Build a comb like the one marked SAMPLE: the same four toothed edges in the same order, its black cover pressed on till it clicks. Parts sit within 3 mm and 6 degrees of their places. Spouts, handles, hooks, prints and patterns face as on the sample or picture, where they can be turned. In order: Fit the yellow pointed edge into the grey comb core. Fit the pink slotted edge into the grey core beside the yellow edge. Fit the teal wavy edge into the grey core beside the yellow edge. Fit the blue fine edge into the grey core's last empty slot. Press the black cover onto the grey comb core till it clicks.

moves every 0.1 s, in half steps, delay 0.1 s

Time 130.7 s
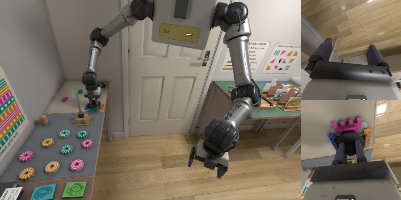C533 R417651457500600500599500511026e417560525 L561624331500600500593500464094e614580392

hold
hold
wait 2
R498504500
R498510500
R500512500
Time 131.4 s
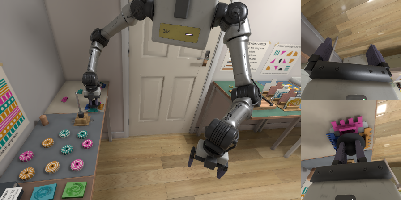C533 R417652457500600500599500511026e417560525 L560624331500600500593500464094e614580392

R500512500
R500512500
R500510500
R500508500
R500506500
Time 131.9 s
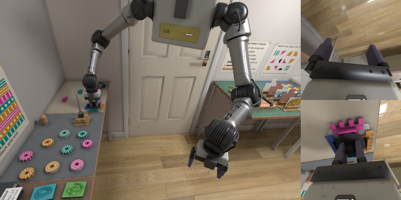C533 R417655457500600500599500511026e418562524 L561624331500600500593500464094e614580392

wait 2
R500508500
R502512500
R502516500
R502520500
R502522500
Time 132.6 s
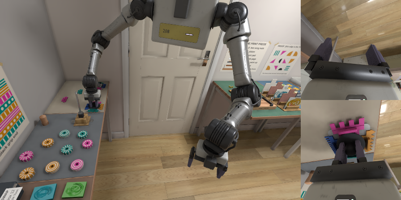C533 R417655457500600500599500511026e419563524 L560624331500600500593500464094e614580392

R502524500
hold
hold
R502528502
R502532502
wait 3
R502520500
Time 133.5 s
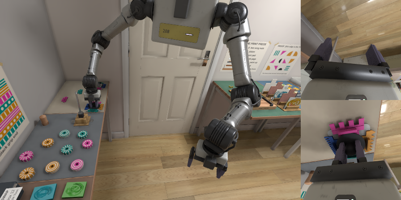C533 R417656457500600500599500511026e419563524 L560625331500600500593500464094e614580392

R502510502
R502502502
R502496500
R502494500
R500494500
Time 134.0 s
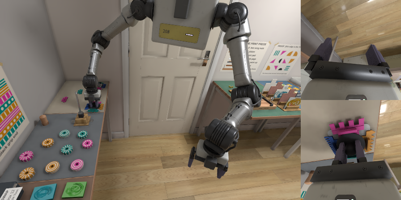C533 R417655457500600500599500511026e418562524 L561624331500600500593500464094e614580392

hold
hold
hold
R500502500
R500506500
R500506500
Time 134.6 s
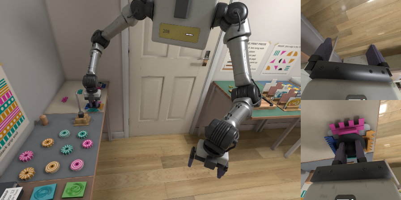C533 R417655457500600500599500511026e419563524 L560624331500600500593500464094e614580392

R500504500500500500512
hold
hold
hold
R500502500
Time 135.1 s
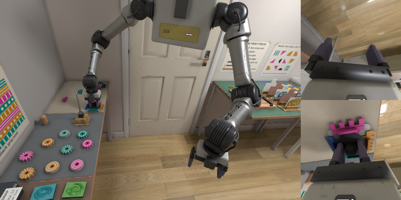C533 R417656457500600500599500511038e419563524 L560624331500600500593500464094e614580392

hold
hold
hold
R500488500
R500470500500500500522
R500438500
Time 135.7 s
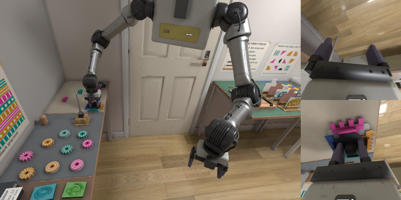C533 R417654457500600500599500511038e418562524 L561624331500600500593500464094e614580392

R506410501500500500533
R526400503
R545406508
R547434508e486460514
R536464504
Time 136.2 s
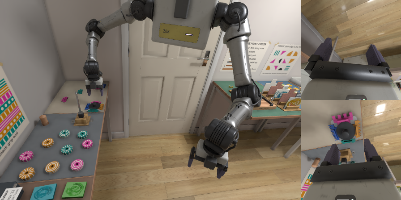C533 R423631458499600500599501511070e411547528 L560624331500600500593500464094e614580392

R520486502
hold
hold
hold
hold
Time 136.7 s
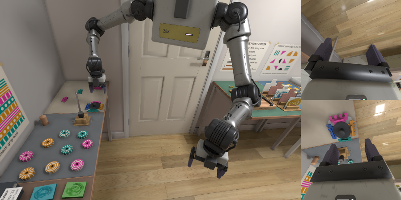C533 R427628458500600500599500511071e410545529 L560624331500600500593500464094e614580392

hold
hold
hold
hold
hold
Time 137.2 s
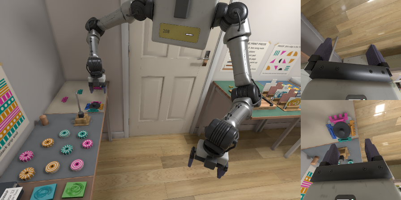C533 R427628458500600500599500511071e410545529 L561624331500600500593500464094e614580392

hold
hold
hold
hold
hold
